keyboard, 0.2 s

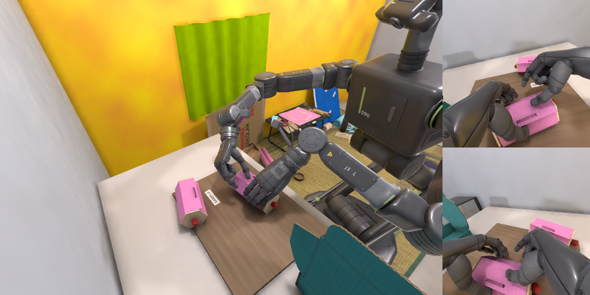R 33 480 464, 48 71 -52, -73 0 -68, 27, tips 14 16 125, 15 72 126, 7 43 74, -10 40 66, -21 39 60. L 82 501 451, -29 91 31, 73 0 68, 68, tips 15 -5 125, 21 -89 125, 4 -89 126, -12 -89 121, -28 -91 109. Base. Camera 576, -3 60 80, 100 6 0

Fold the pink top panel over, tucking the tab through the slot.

R> x1 thumb 1 2 0 L> x1
